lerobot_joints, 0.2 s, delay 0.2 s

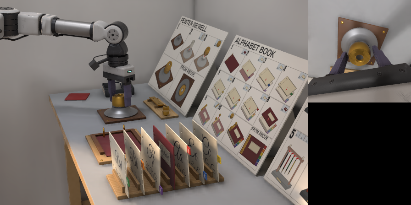R joints -46 91 96 91 90 84 125, 794 2 53, 1 0 -100, -16 99 0, 66. Torso joints 635. Base. Camera 32 -1422 556, 51 81 -30, 84 -54 -3
{"j1.pos": -45.5, "j2.pos": 90.6, "j3.pos": 96.2, "j4.pos": 91.2, "j5.pos": 89.9, "j6.pos": 83.6, "j7.pos": 124.9, "grip.pos": 60, "t1.pos": 635.2, "forward.pos": 0.0, "left.pos": 0.0, "turn_left.pos": 0.0}

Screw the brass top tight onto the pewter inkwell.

{"j1.pos": -45.7, "j2.pos": 90.9, "j3.pos": 96.5, "j4.pos": 91.3, "j5.pos": 89.4, "j6.pos": 83.2, "j7.pos": 72.1, "grip.pos": 60, "t1.pos": 635.0, "forward.pos": 0.1, "left.pos": 0.0, "turn_left.pos": 0.0}
